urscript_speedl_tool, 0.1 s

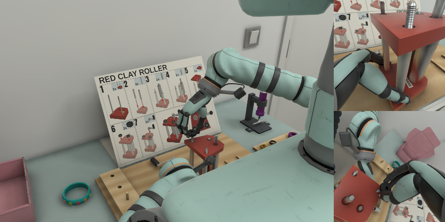R 69 438 687, 0 100 0, -91 0 -42, 19, tips 13 23 104, 18 55 105, 3 55 105. L 86 579 665, 59 74 33, 52 -2 -86, 77, tips 15 7 104, 18 -82 106, 4 -84 106. Base. Camera 614, 0 48 88, 100 0 0

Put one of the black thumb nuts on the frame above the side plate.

speedl(in_tool([0.005, -0.006, 0.017, 0.00, 0.00, 0.00]), a=5) # right
rq_move(243) # right
set_thumb([0.000, 0.000, 0.000]) # right
set_index([0.000, 0.000, 0.000]) # right
set_middle([0.000, 0.000, 0.000]) # right
speedl(in_tool([0.000, 0.000, 0.000, 0.00, 0.00, 0.00]), a=5) # left
rq_move(59) # left
set_thumb([0.000, 0.000, 0.000]) # left
set_index([0.000, 0.000, 0.000]) # left
set_middle([0.000, 0.000, 0.000]) # left
set_base([0.000, 0.000, 0.00])
